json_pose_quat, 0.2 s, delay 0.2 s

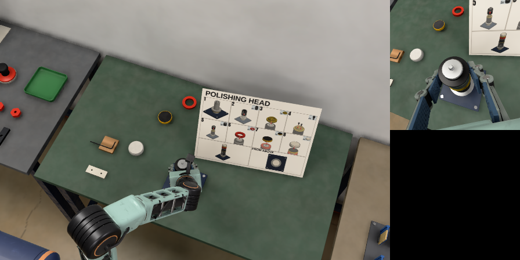R 461 -121 171, 61 21 -76, 31 -95 0, 55. Base. Camera -153 -289 1614, 47 10 -88, 20 -98 0
{"arm": {"position": [0.461, -0.121, 0.171], "rotation": [0.056, -0.927, -0.148, -0.340], "gripper": 0.055}, "base": [0.000, 0.000, 0.000]}

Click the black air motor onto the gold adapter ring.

{"arm": {"position": [0.460, -0.121, 0.159], "rotation": [0.056, -0.926, -0.148, -0.343], "gripper": 0.045}}
